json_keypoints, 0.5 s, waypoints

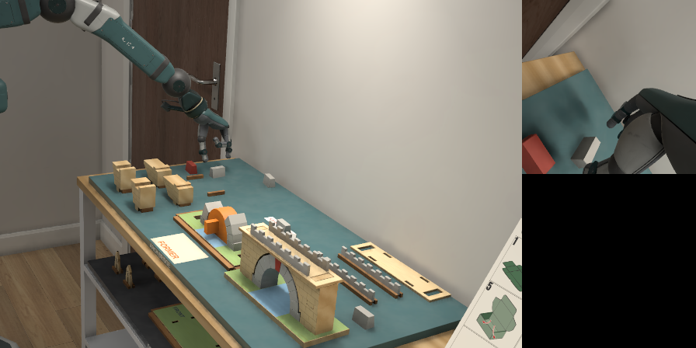R 240 725 75, 25 2 -97, -8 100 0, 38, tips 15 10 125, 15 84 126, 6 43 74. Base. Camera 1908 -200 732, -79 51 -35, 52 85 7
{"arm": {"points": [209.7, 722.6, 190.8, 242.4, 695.8, 74.8, 237.7, 753.8, 74.7], "thumb": [15.2, 10.3, 124.7], "index": [14.8, 83.6, 125.7], "middle": [6.4, 43.4, 73.8]}, "base": [0.0, 0.0, 0.000]}

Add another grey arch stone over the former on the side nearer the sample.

{"arm": {"points": [219.7, 723.5, 154.9, 252.2, 698.4, 38.8, 247.7, 753.2, 38.7], "thumb": [15.2, 14.3, 124.7], "index": [14.8, 79.6, 125.7], "middle": [6.4, 43.4, 73.9]}, "base": [-0.9, 0.0, 0.000]}
